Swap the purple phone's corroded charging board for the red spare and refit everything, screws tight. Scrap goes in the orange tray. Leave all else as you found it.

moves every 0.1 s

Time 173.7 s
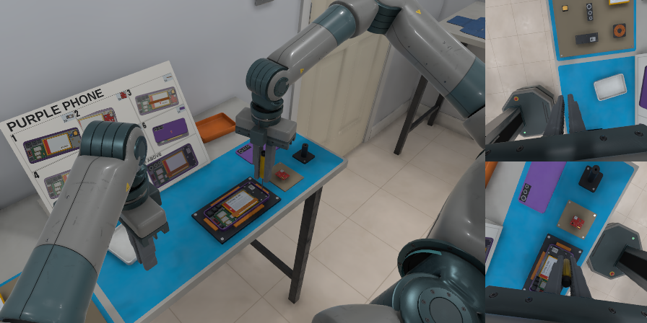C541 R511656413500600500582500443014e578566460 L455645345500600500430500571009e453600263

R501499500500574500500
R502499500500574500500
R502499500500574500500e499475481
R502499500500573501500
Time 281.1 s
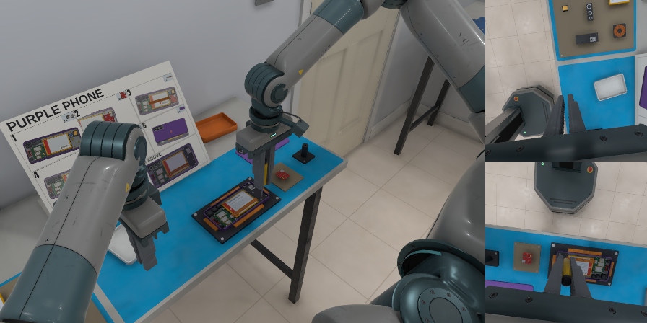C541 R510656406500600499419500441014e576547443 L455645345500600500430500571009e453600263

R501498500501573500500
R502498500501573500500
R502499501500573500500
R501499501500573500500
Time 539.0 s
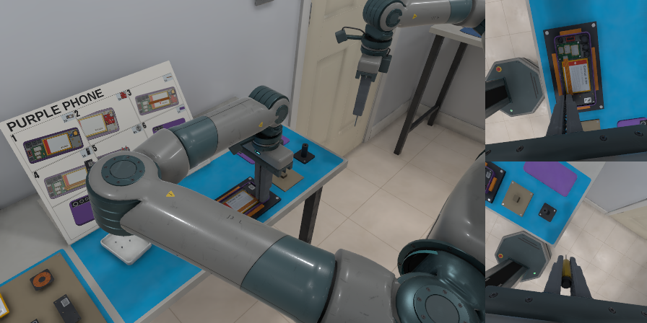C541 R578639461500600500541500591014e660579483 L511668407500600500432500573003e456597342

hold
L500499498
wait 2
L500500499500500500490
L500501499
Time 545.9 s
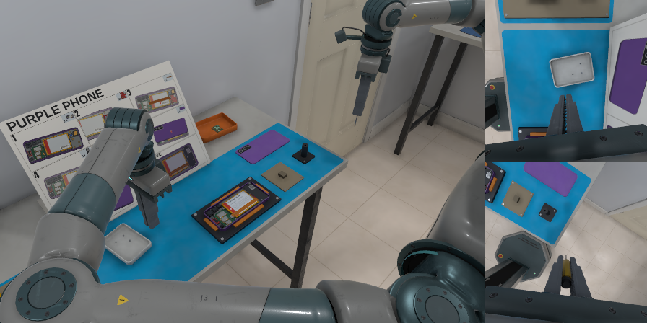C541 R578639461500600500541500591014e659579483 L449665385499600500422500563003e447601300

L556499536500505499500
L556499536500505499500
L556499536500505499500e506496547
L556499536501505500500e509494550
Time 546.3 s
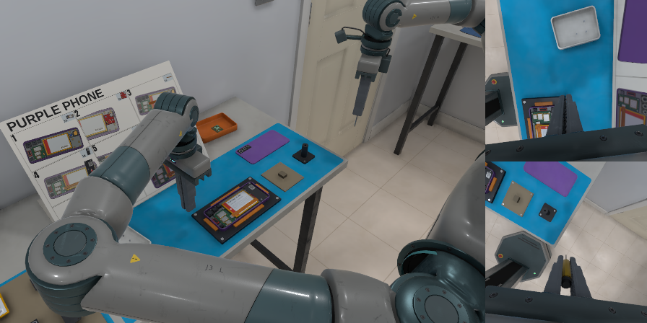C541 R578639461500600500541500591014e659579483 L469665397500600499426500567003e448600315

L556499537501505500500e511493550
L556499537501505500500
L554502535500504499500
L550504532500504499500
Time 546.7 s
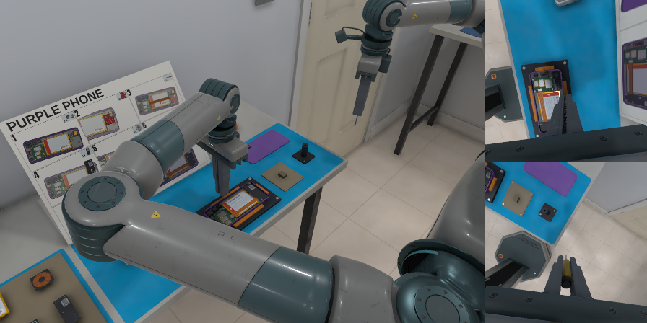C541 R578639461500600500541500591014e659579483 L488665410499600500430500571003e453597333

L540507526
L529508519
L516506510
hold
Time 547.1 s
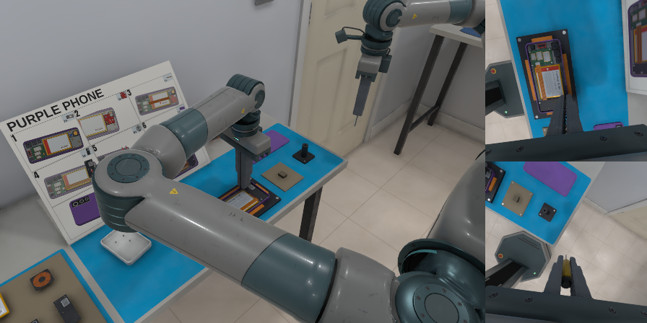C541 R578639461500600500541500591014e660579483 L500668418500600499432500573003e457599345

hold
hold
hold
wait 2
L500499498
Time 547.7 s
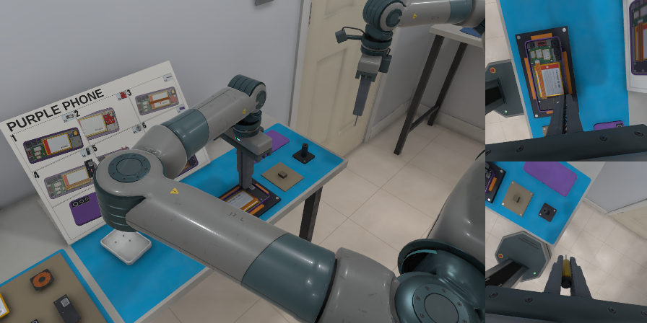C541 R578639461500600500541500591014e660579483 L500668418500600500432500573003e457599345

L499499497
hold
hold
hold
hold
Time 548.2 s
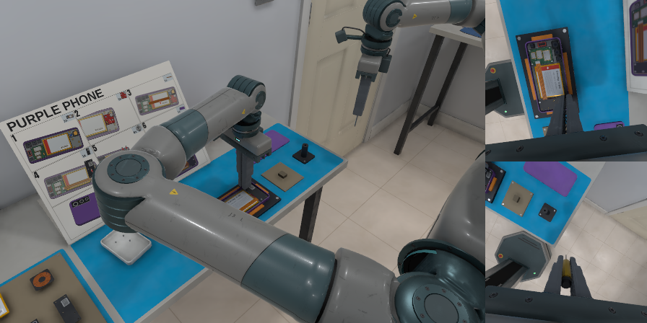C541 R578639461500600500541500591014e660579483 L500668418500600500432500573003e457599345

L500501499500500500490
L500502499
L501503499
hold
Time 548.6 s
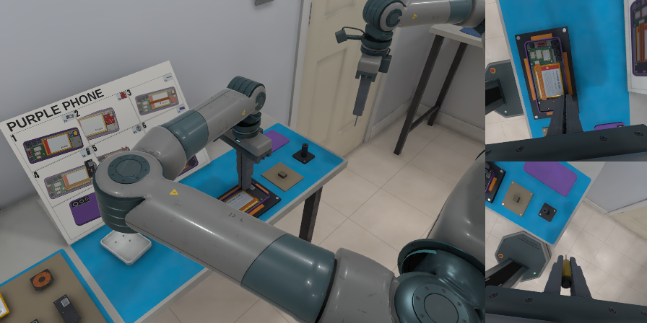C541 R578639461500600500541500591014e660579483 L500669418500600499432501573003e457599345

hold
L500500499501500500510
hold
hold
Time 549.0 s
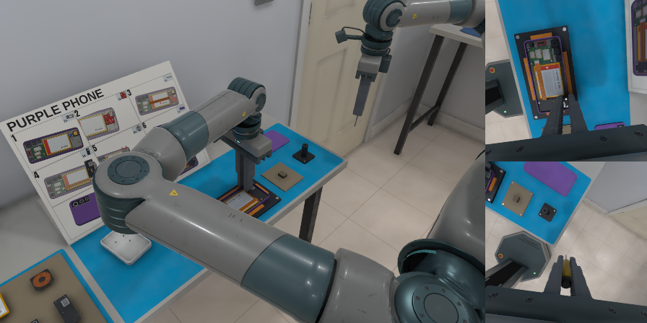C541 R578639461500600500541500591014e660579483 L500669418500600500432500573013e457600345

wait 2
L500496499
L500494499
L500494499
hold
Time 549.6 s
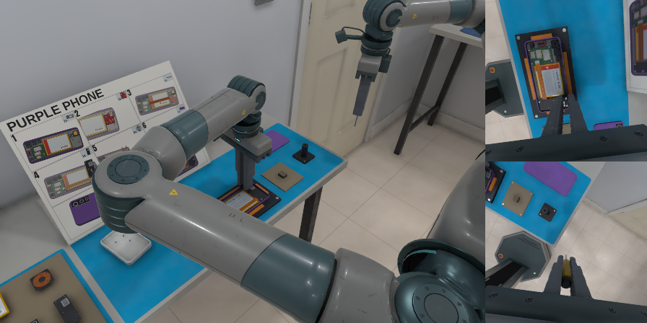C541 R578639461500600500541500591014e660579483 L500668418500600500432500573013e457599345

hold
hold
L493495494
L484492488
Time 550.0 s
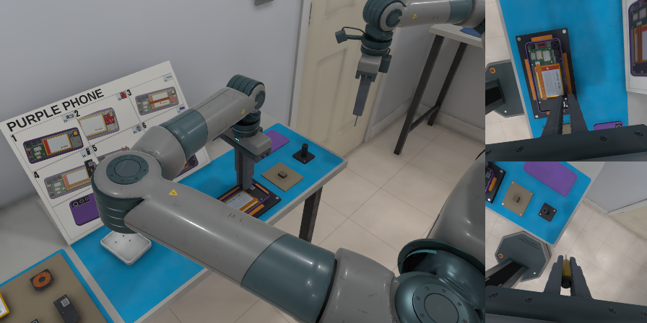C541 R578639461500600500541500591014e660579483 L499667418500600500432500573013e457599344

L469490479500498500500
L458492471500497500500
L449495466500495500500e485500455
L445497463500495500500e486500451
